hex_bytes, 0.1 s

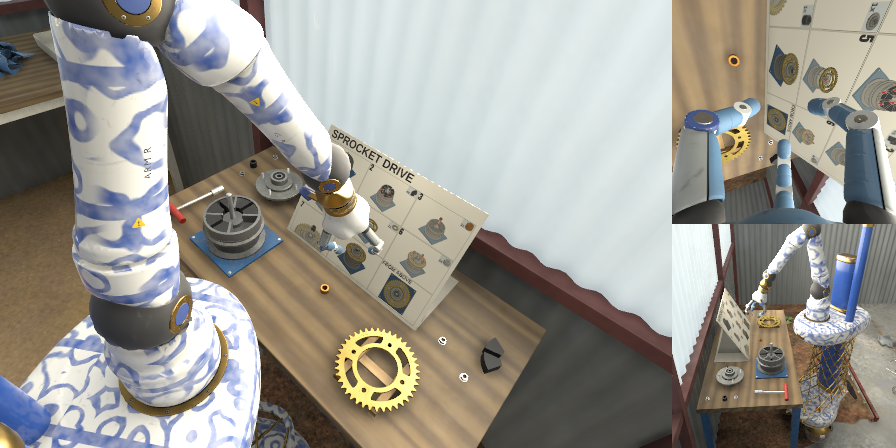R 81 576 514, 29 92 27, 87 -37 34, 62, tips 0 -39 147, 34 20 146, -34 20 147. Base. Camera 756, 5 72 69, 100 -7 0

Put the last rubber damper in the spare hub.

6E98F88587A57B48C98F7800800800800800800800800800800800800
